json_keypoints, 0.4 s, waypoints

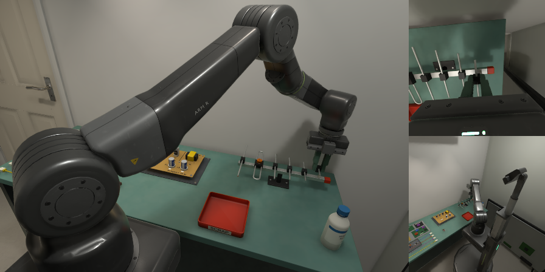R 600 -451 98, -1 1 -100, 0 -100 -1, 15. Base. Camera -127 -263 549, 84 26 -47, 30 -95 3
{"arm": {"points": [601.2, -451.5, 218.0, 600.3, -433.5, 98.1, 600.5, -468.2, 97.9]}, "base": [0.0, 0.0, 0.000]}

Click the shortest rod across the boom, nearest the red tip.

{"arm": {"points": [602.8, -462.4, 205.0, 602.2, -452.1, 85.1, 602.3, -472.1, 85.0]}}
